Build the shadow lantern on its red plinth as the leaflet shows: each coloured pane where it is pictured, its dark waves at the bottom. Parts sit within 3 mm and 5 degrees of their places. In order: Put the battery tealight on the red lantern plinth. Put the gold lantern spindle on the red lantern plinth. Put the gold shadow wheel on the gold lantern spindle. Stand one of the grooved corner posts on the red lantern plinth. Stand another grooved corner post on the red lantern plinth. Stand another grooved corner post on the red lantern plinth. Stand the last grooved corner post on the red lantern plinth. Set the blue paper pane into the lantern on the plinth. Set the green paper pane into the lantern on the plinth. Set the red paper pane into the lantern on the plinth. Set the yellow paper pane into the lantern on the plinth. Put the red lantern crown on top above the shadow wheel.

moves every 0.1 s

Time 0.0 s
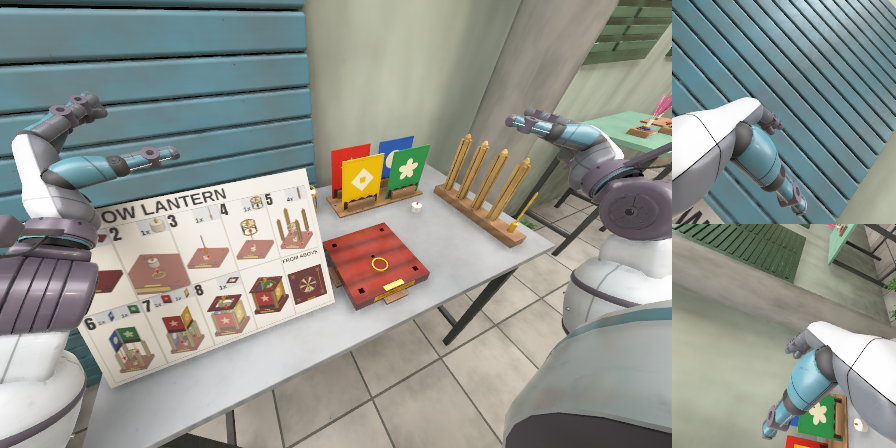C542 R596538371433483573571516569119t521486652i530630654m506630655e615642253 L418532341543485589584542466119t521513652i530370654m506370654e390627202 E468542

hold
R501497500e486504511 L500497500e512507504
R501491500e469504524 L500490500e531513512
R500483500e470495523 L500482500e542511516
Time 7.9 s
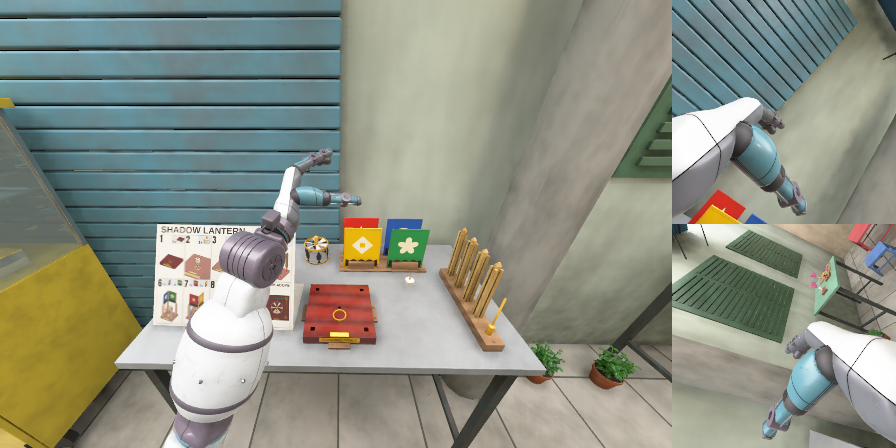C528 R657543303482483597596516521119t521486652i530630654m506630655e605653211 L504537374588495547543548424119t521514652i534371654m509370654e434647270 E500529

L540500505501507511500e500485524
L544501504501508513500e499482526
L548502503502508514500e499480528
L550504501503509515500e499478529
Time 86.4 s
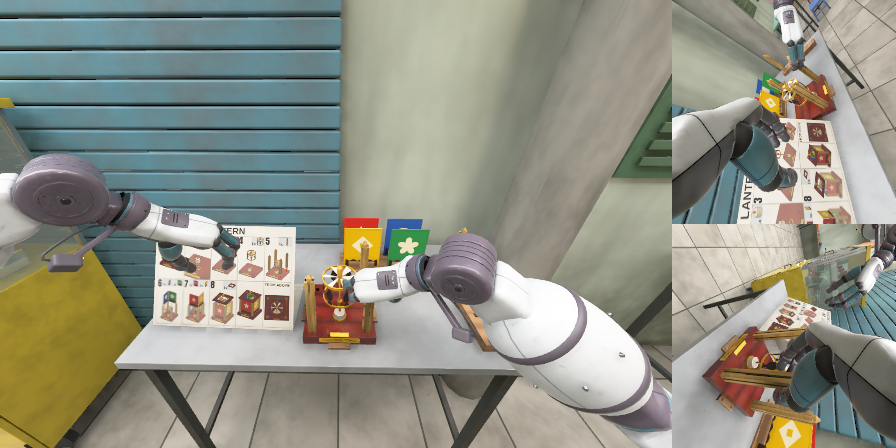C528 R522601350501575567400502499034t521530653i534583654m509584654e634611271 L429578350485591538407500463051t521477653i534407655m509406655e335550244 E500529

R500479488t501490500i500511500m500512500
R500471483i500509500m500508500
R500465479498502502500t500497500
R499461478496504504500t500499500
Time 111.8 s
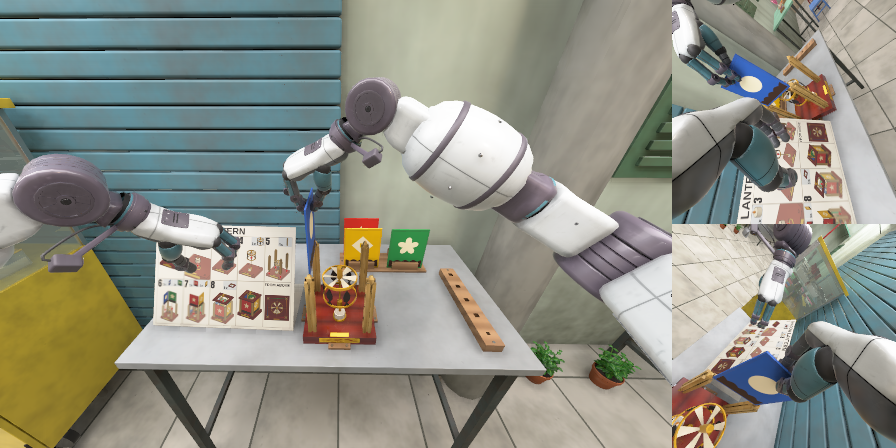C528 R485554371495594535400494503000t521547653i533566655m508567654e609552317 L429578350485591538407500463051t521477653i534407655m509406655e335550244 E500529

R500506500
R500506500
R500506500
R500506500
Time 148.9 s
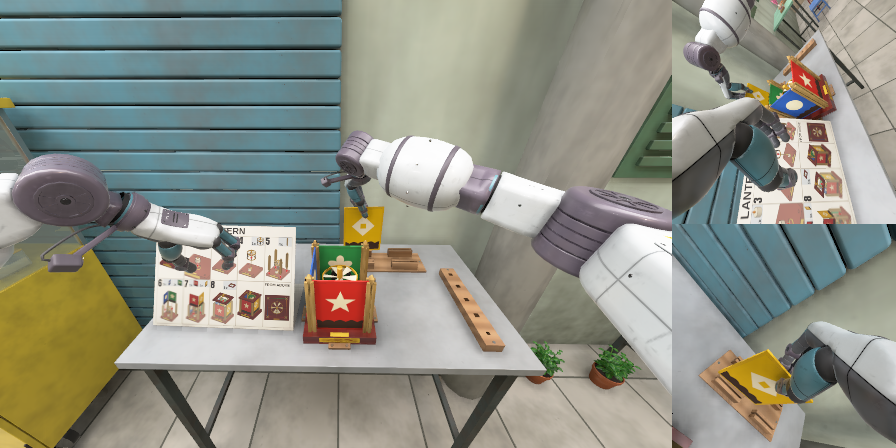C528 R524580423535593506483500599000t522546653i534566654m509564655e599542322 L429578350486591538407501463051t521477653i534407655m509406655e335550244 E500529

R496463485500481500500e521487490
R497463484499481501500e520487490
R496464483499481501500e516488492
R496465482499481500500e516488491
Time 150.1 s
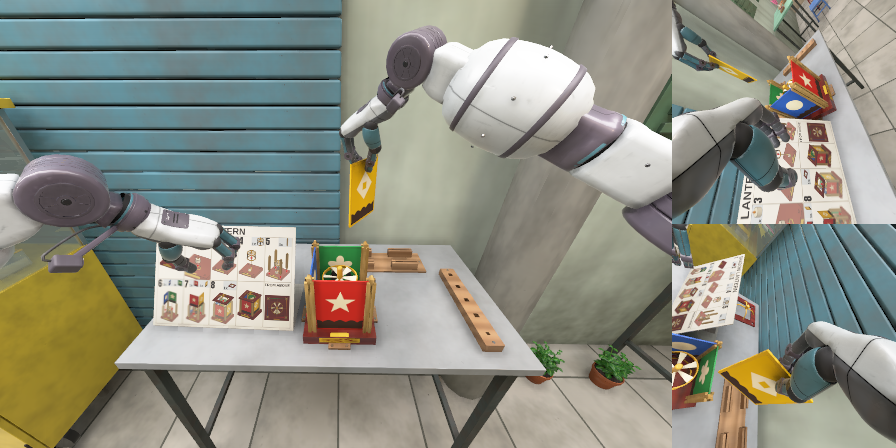C528 R519536397518593531413500550000t522546653i534566654m509564655e618529311 L429579350486591538407501463051t521477653i534407655m509406655e335550244 E500529

R501476469499481500500
R502480466499481501500
R504489464499481501500t499511496e516503490
R505499463499481500500
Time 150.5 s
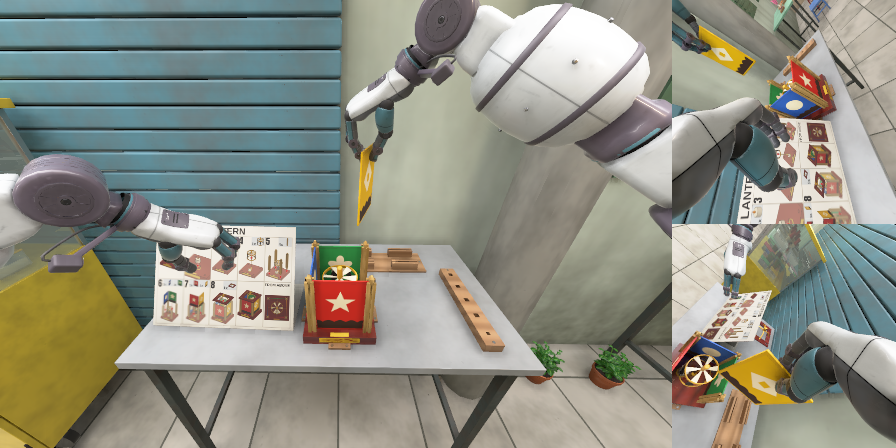C528 R520527383508593535403500523000t522546653i534566654m509564655e624529307 L429578350486591538407501463051t521477653i534407655m509406655e335550244 E500529

R507514466499483500500
R507527471499485500500
R505540482498491500500
R503543491498496500500e512521491
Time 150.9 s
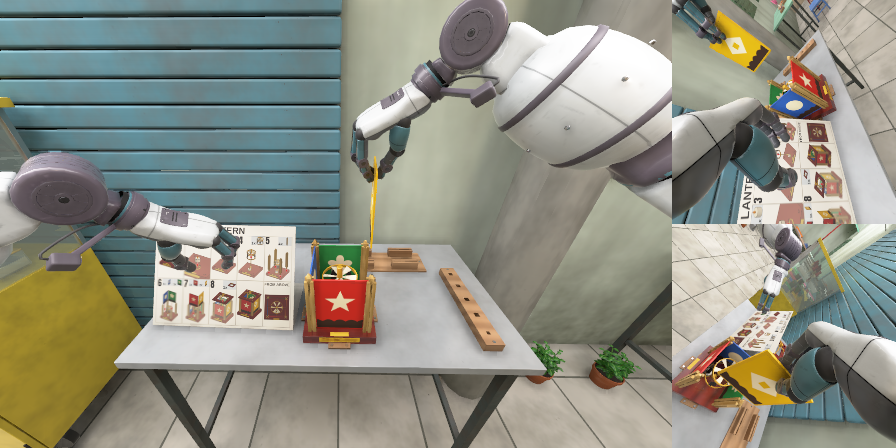C528 R522536371501593536400500502000t522546653i534566654m509564655e632538302 L429578350486591538407501463051t521477653i534407655m509406655e335550245 E500529

R501535497
R500521499
R499511499
R500503500
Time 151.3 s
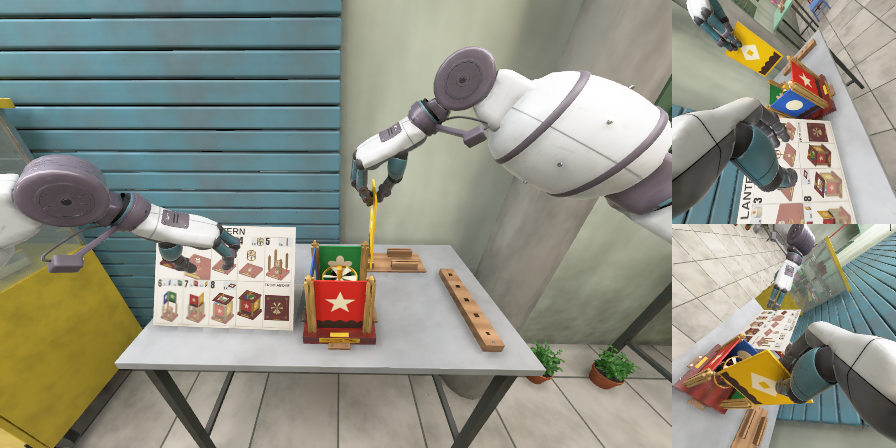C528 R522548369501594535400500501000t522546653i534566654m509564655e634543300 L429579350485591538407500463051t521477653i534407655m509406655e335550244 E500529

hold
hold
hold
R500502501500497501500
R500505503499494501500
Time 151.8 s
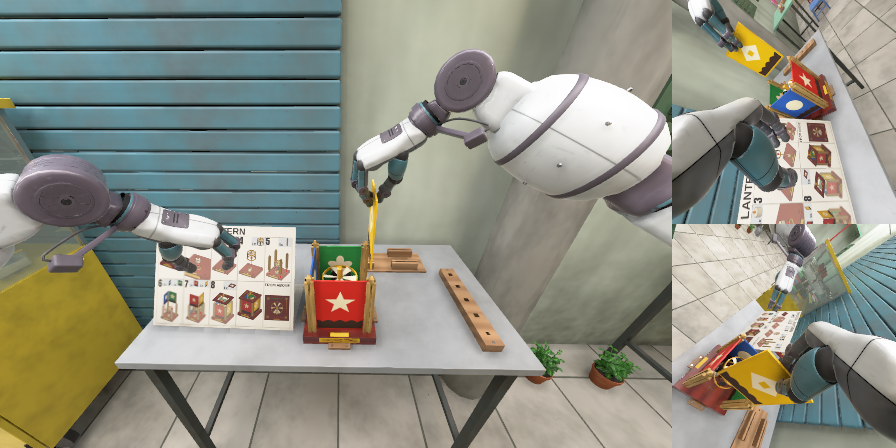C528 R523548370499594535400500499000t522546653i534566654m509564655e634544300 L429579350485591538407500463051t521477653i534407655m509406655e335550245 E500529

R500509503499494501500
R500512502500495501500
R500512501500497500500
R500508500
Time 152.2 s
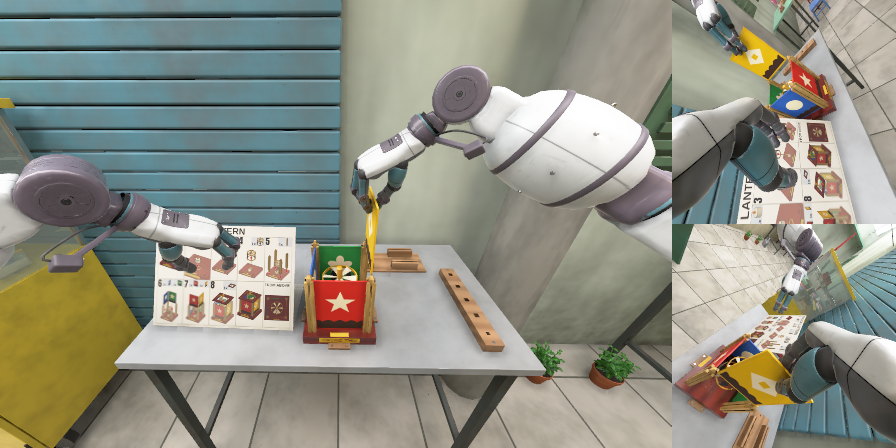C528 R522553371496594534400499492000t522546653i534566654m509564655e634547301 L429579350485591538407500463051t521477653i534407655m509406655e335550244 E500529

R499504499
hold
R500500500
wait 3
R500501500
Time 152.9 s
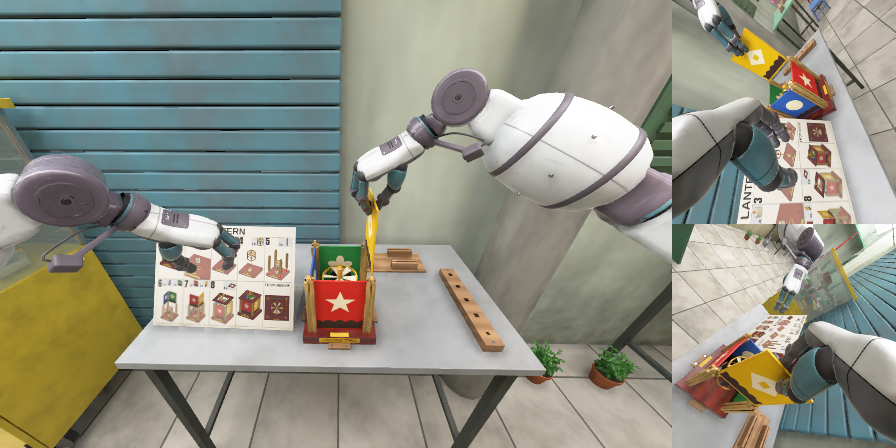C528 R522554370496594534400499492000t522546653i534566654m509564655e634548301 L429579350485591538407500463051t521477653i534407655m509406655e335550244 E500529

R500502500
R500504499500501501500
R500505499
R501506500500500500500
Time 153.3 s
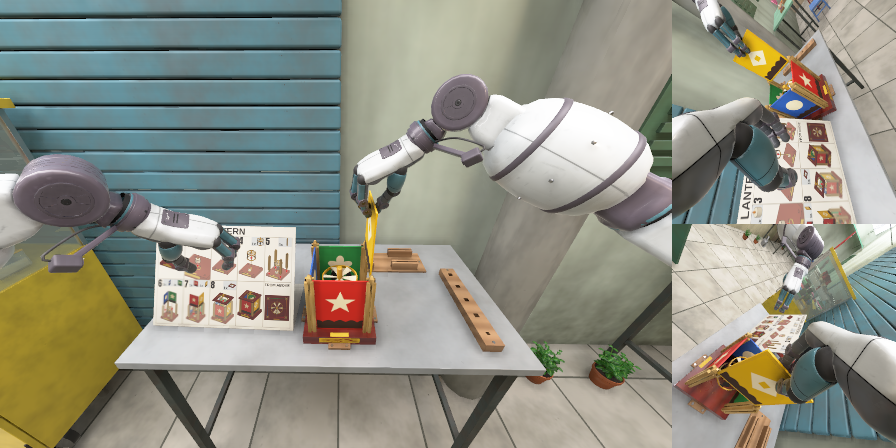C528 R522555370496594534400498493000t522546653i534566654m509564655e635549300 L429579350485591538407500463051t521477653i534407655m509406655e335550244 E500529

R500506501
R500506501
R500505500
hold
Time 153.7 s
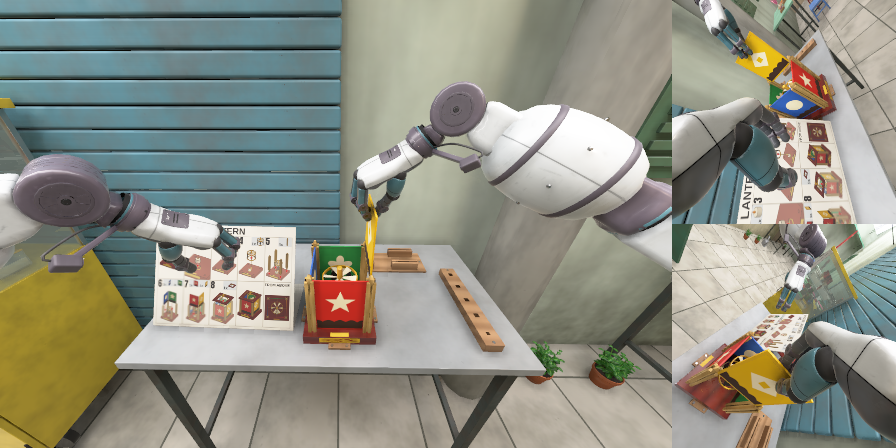C528 R522558370496594534400498492000t522546653i534566654m509564655e635550300 L429579350485591538407500463051t521477653i534407655m509406655e335550244 E500529

hold
R500500500
hold
R500501500
R500505500t498511496i499497499m500493496
R500512500e502502498
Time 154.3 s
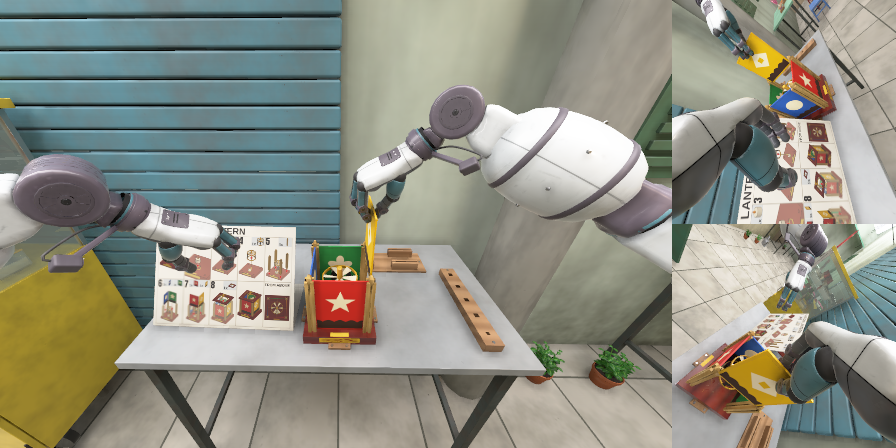C528 R522559370496594534400498493000t521546653i534566654m509564655e635551299 L429579350485591538407500463051t521477653i534407655m509406655e335550245 E500529

R500522500e505507495
R500529500e504512495
R500534500e506516493
R500536500e505516493
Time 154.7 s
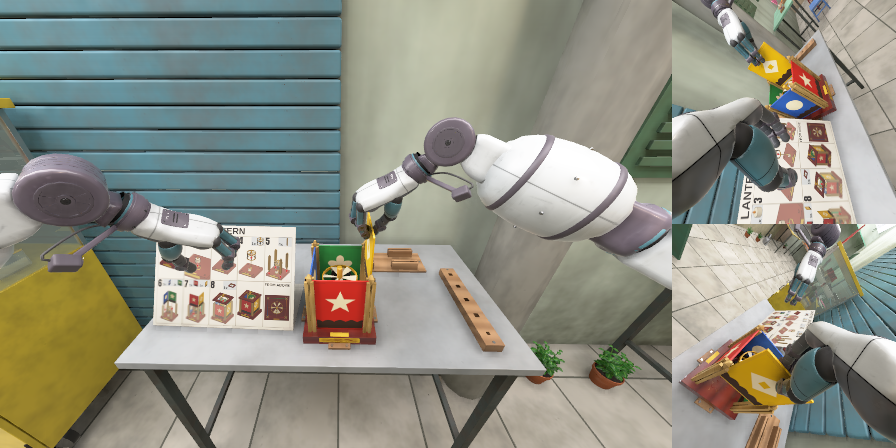C528 R522572370496594534400498493000t521546653i533567654m510564655e637555297 L429578350485591538407500463051t521477653i534407655m509406655e335550244 E500529

R500537500
R500536500
R500537500
R500536500
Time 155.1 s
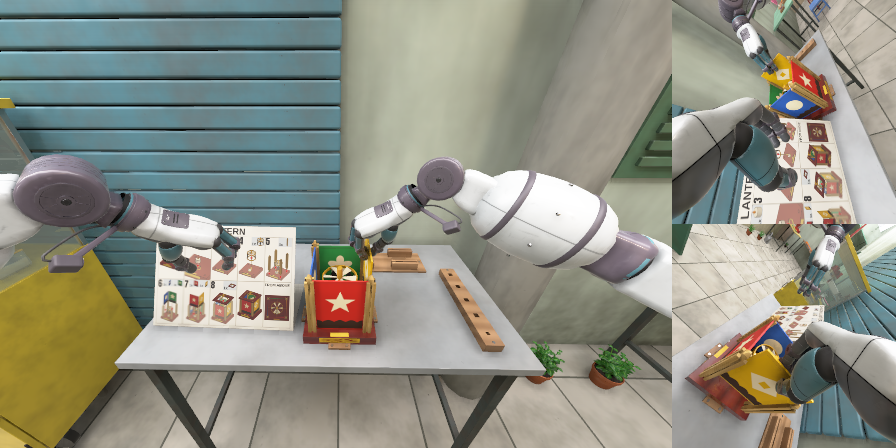C528 R522589370496594534400498492000t521546653i533567654m510564655e639563295 L429579350485591538407501463051t521477653i534407655m509406655e335550244 E500529

R500532500e504511494
R500527499
R500518499
R500511500
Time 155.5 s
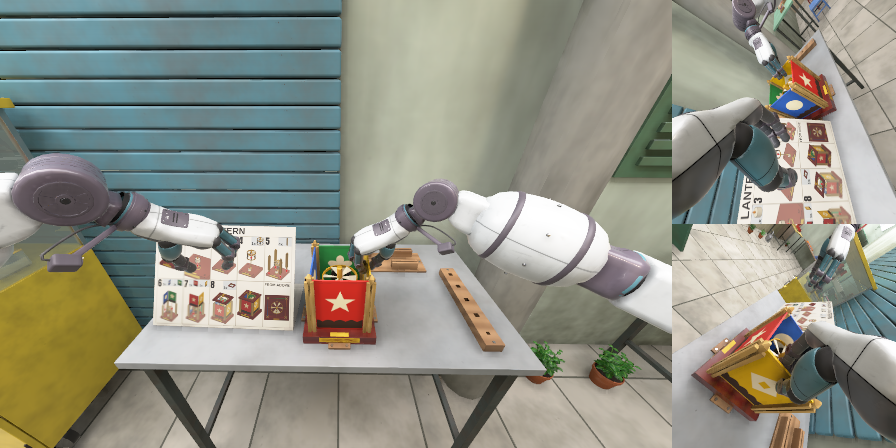C528 R522599370496594534400498492000t521546653i533567654m510564655e639567293 L429578350485591538407500463051t521477653i534407655m509406655e335550244 E500529

R500506500
R500503500
R500501500
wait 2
Rt499506498i500498499m499496498
R500499500t501500500i500499500m500499500
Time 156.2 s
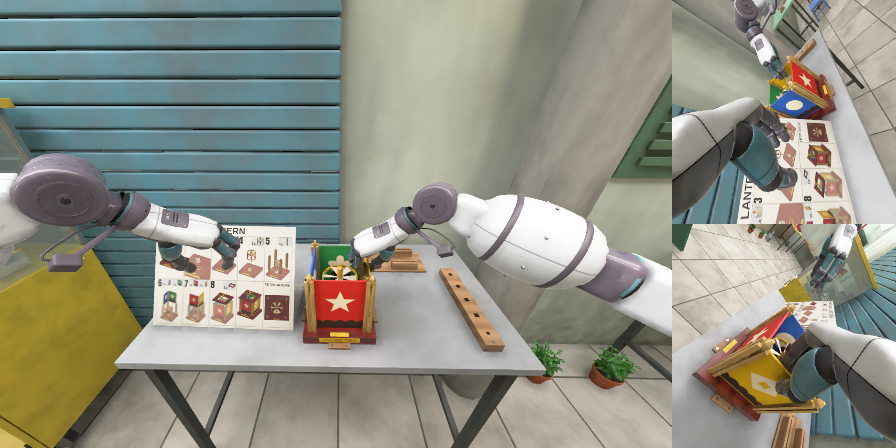C528 R522600370496594534400498492000t521545653i534567654m510564655e640568292 L429578350485591538407500463051t521477653i534407655m509406655e335550245 E500529

Rt500499500i500501500m500501500
Ri500501500
Rt499500500i500502500m500501500
Rt499499500i500502500m500501500
Rt499500500i500501500 Lt500499500i500501500m500501500
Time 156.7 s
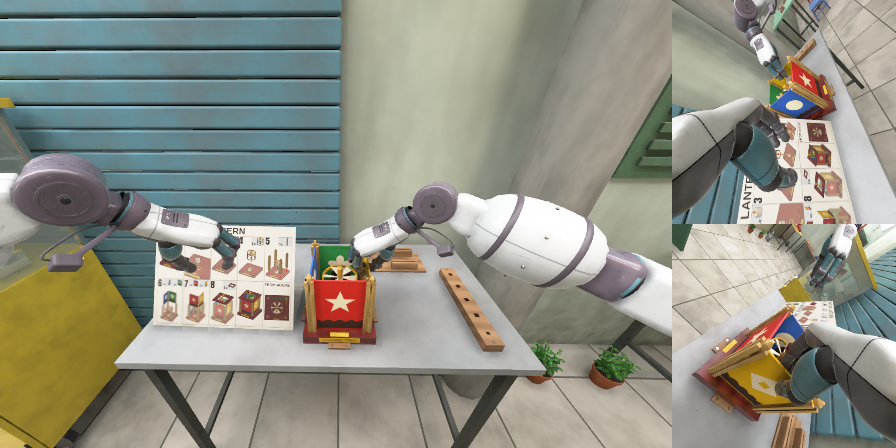C528 R522600370496594534400498492003t521543653i534569654m510566655e640568292 L429578350485591538407500463051t521477653i534407655m509406655e335550244 E500529

R500495500t500497499i500503500m500504499 L502497503
R500488500t500493500i500508500m500510499 L504493508
R500477500t500490500i500511500m499514500 L508487517499501500500
R500468500t500488500i500512500m499514500 L512482525497503500500
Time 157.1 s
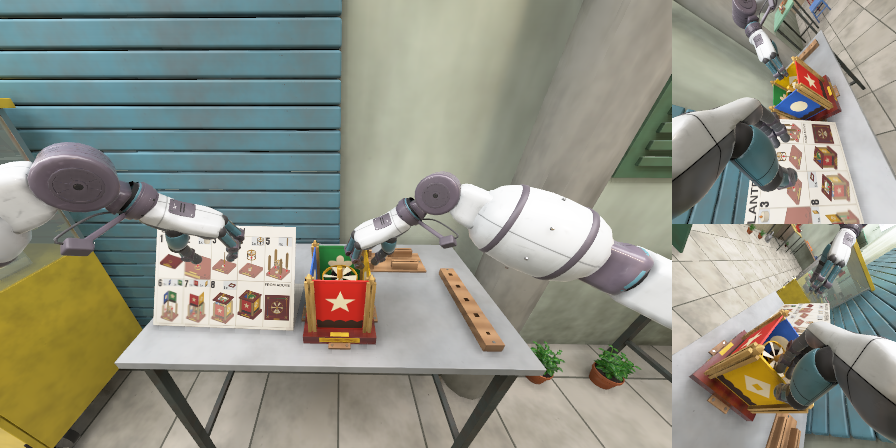C528 R522592370496594534400498492022t521535653i534578654m510578654e639566293 L432574355486592537407500464049t522477654i534408655m509407655e337551250 E500529

R503461500t500492500i500509500m499510500e499481505 L514477533494505499500
R506458499t500496500e500479504 L515475538491507498500
R517458495t500500501e509479495 L515473540489509497500
R529463490500501500500t500501500e517483485 L515473540488509497500e535492556
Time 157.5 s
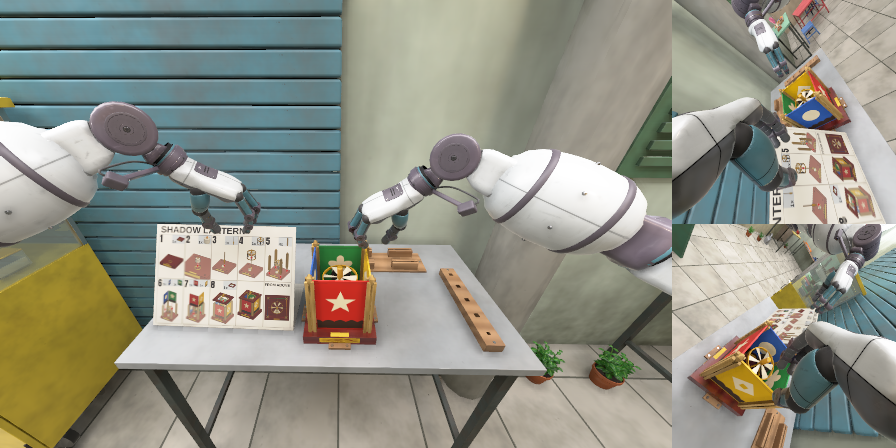C528 R528574368496594534400498493035t521530653i534585654m509585654e641558293 L438563371494597524403500476049t522477654i534408655m509407655e347550272 E500529

R540471487501502500500 L515475537490508498500e535489550
R546479486501503500500 L513478533492507499500
R550487486 L509485525495504500500
R551491488500502499500 L505490517
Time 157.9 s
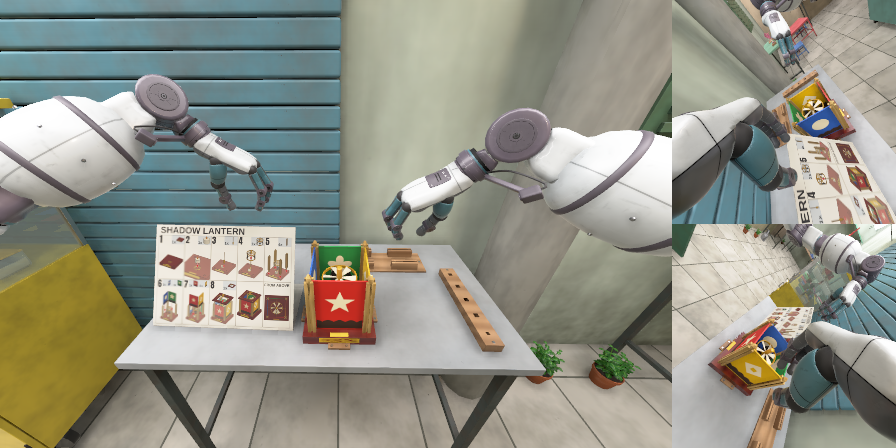C528 R548566363497593536400498496034t521531653i534585654m509585654e652554281 L443555383498599514401500484049t522477654i534408655m509407655e361547291 E500529

R551495488500503499500e526493461 L501496508500500500500
R551497489501503499500 L500499502
R552499490501503499500
R552502492 L500500500
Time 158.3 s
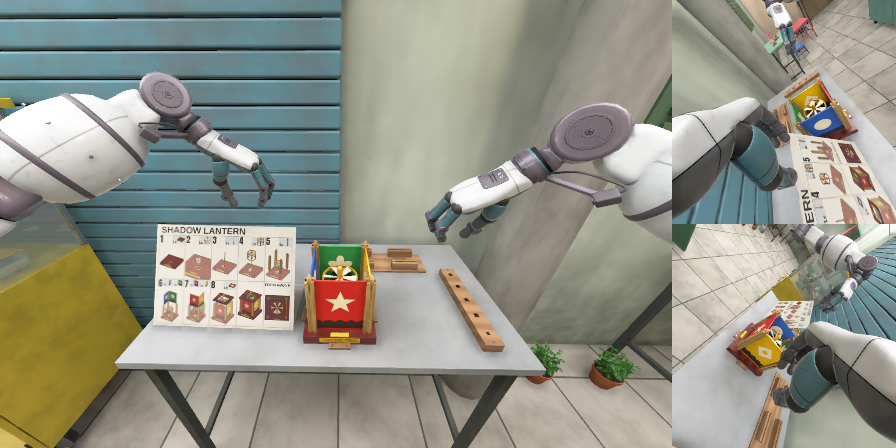C528 R568565359499593537400499500034t521531653i534585654m509585654e663552263 L443555385498599514401500484049t522477654i534408655m509407655e363546293 E500529

R553503493500502499500
R553504494500503499500e515491463
R552504495500503499500
R552504496501503499500
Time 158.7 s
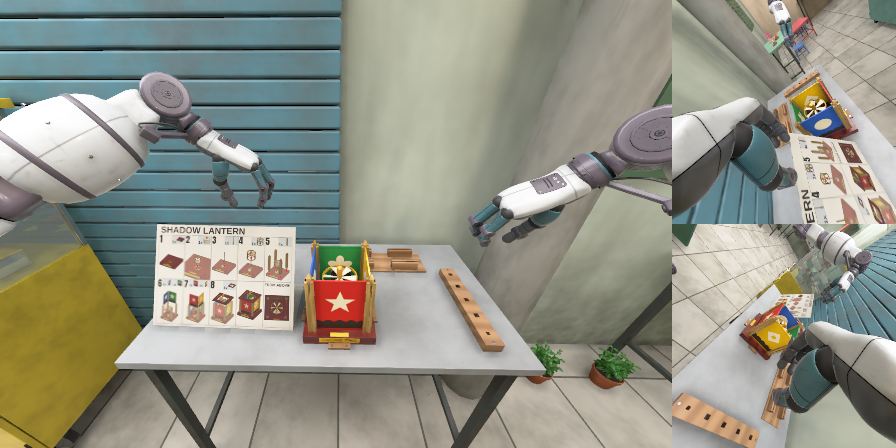C528 R591567356501593538400500503034t521531653i534585654m509585654e669549247 L443555385498599514401500484049t522477654i534408655m509407655e363546293 E500529

R552506497501503499500
R553507498500503499500
R553508499500503499500
R552509499501503499500
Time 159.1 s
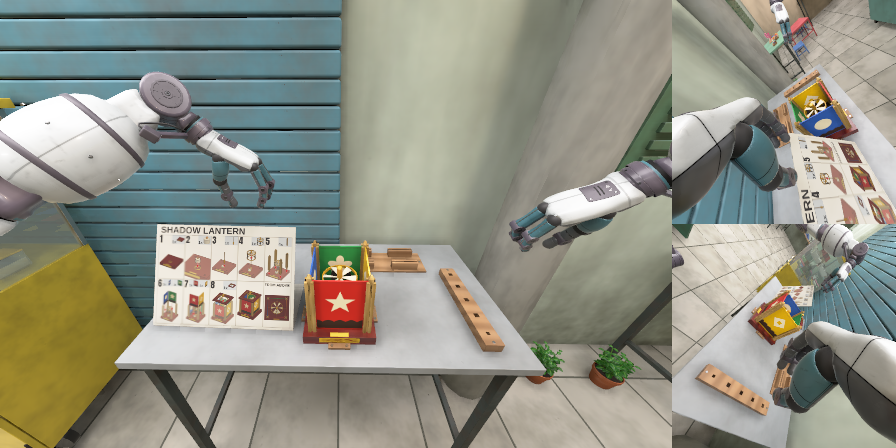C528 R614569356503592539400500507034t521531653i534585654m509585654e673547235 L443555385498599514401500484049t522477654i534408655m509407655e363546293 E500529

R552510500
R551511502500502499500
R547515503500502499500
R541517504500502499500
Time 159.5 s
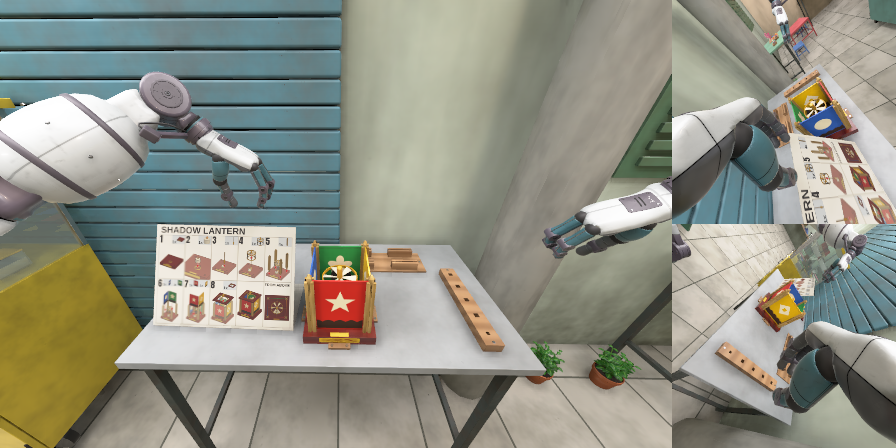C528 R638576356504592539401500510034t521531653i534585654m509585654e674546229 L443555385498599514401500484049t522477654i534408655m509407655e363546293 E500529

R528517503
R513514502
R504509501
hold
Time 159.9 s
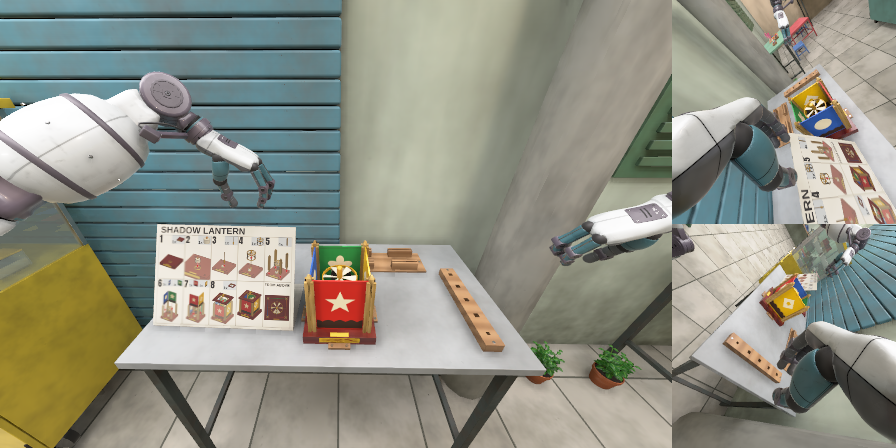C528 R644581357505592539401501511034t521531653i534585654m509585654e674547228 L443555385498599514401500484049t522477654i534408655m509407655e363546293 E500529

hold
hold
hold
B500501500
B501503499
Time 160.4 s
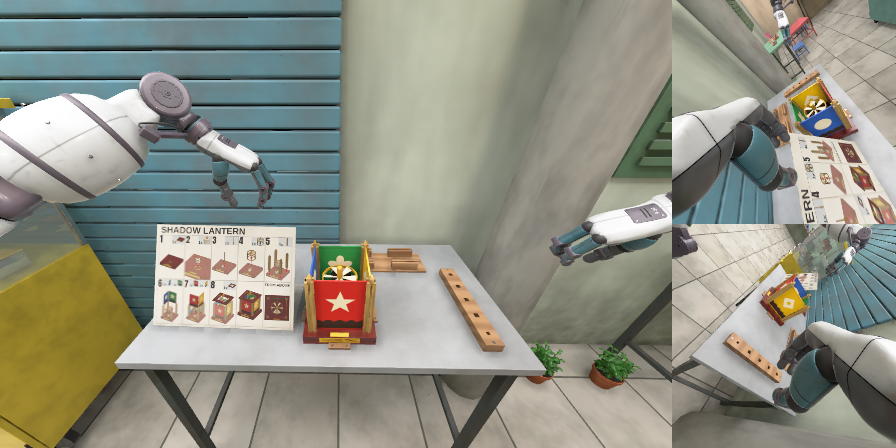C528 R644581357505592539401501511034t521531653i534585654m509585654e674547228 L443555385498599514401500484049t522477654i534408655m509407655e363546293 E500529

B501507498
B502510496
B503513495
B503515495
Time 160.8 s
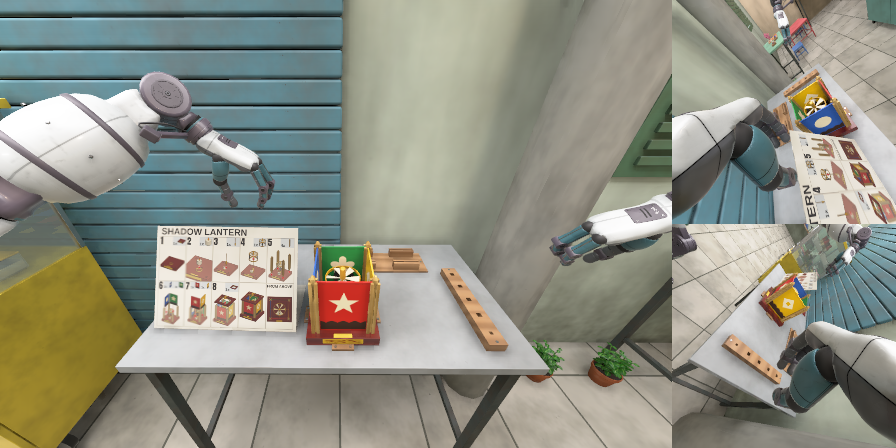C528 R644581357505592539401501511034t521531653i534585654m509585654e674547228 L443555385498599514401500484049t522477654i534408655m509407655e363546293 E500529

B503518494
B504520493
B505523492
B506525491
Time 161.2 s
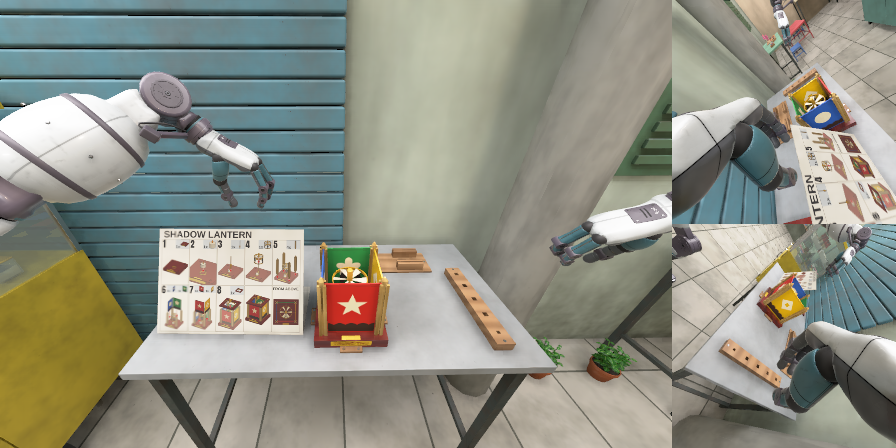C528 R644581357505592539401501511034t521531653i534585654m509585654e674547228 L443554385498599514401500484049t522477654i534408655m509407655e362546293 E500529

B506527490
B506529490
B506532489
B507534488
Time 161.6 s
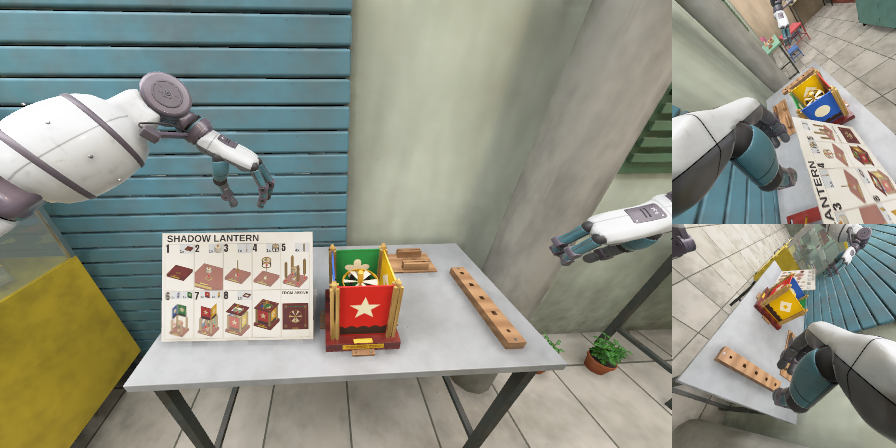C528 R644581357505592539401501511034t521531653i534585654m509585654e675547229 L443554385498599514401500484049t522477654i534408655m509407655e364546292 E500529

B508535488
B508536488
B508537487
B508537487
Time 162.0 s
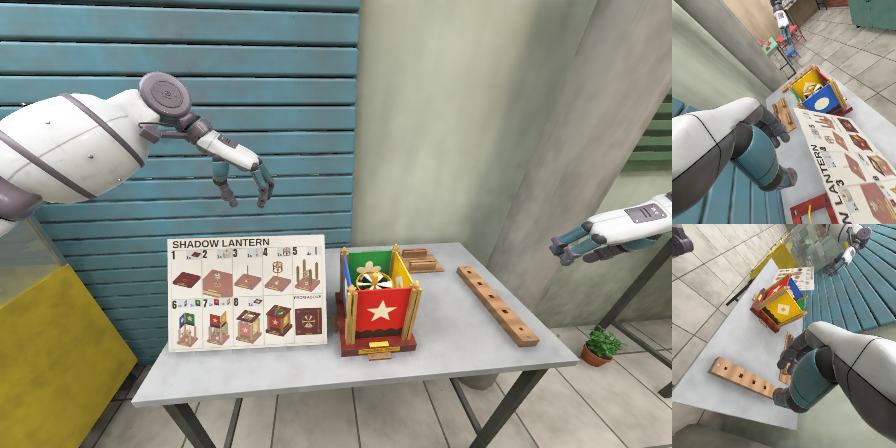C528 R644581357505592539401501511034t521531653i534585654m509585654e674547228 L443555385498599514401500484049t522477654i534408655m509407655e363546292 E500529

B508538487
B508539486
B508540486
B508539486
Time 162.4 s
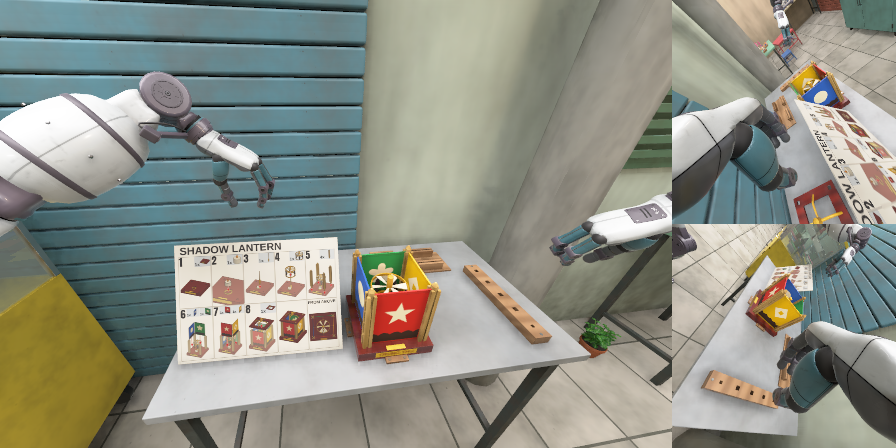C528 R644581357505592539401501511034t521531653i534585654m509585654e676547228 L443555385498599514401500484049t522477654i534408655m509407655e364546292 E500529

B509539486
B509539486
B508538487
B508537487
